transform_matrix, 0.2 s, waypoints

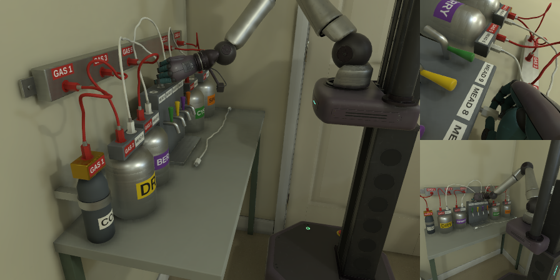R 660 142 260, 92 -16 -35, 18 98 2, 2, tips 17 35 105, 18 60 108, 6 45 63, -10 43 56, -22 41 51. Base. Camera 251 1084 508, 22 -88 -41, -97 -24 0
matrix: -0.338 0.177 0.925 0.660 0.075 0.984 -0.161 0.142 -0.938 0.016 -0.346 0.260; gripper: 0.002; thumb: 0.017 0.035 0.105; index: 0.018 0.060 0.108; middle: 0.006 0.045 0.063; ring: -0.010 0.043 0.056; little: -0.022 0.041 0.051
base: 0.000 0.000 0.000

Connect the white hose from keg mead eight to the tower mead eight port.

matrix: -0.348 0.178 0.920 0.657 0.069 0.984 -0.164 0.137 -0.935 0.007 -0.355 0.248; gripper: 0.000; thumb: 0.022 0.060 0.087; index: 0.025 0.032 0.088; middle: 0.007 0.045 0.063; little: -0.021 0.041 0.051
